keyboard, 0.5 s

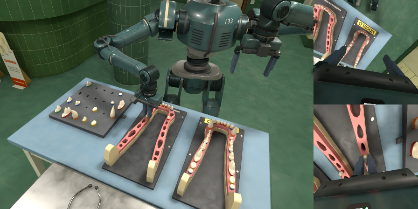R -1 633 678, 0 100 0, -89 0 46, 12. L 352 357 633, 0 100 0, 100 0 -8, 110. Base. Camera 677, 4 64 76, 100 -6 0

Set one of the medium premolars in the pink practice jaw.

R> r5 z20
